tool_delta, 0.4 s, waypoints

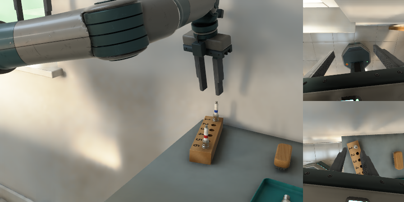R 169 336 939, 17 97 18, 72 1 -70, 44. L -445 184 1310, 0 100 0, 91 0 -43, 128. Camera 1328, -1 37 93, 100 2 0

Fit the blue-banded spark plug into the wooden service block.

R504511507499502501500 L500500500500500500500
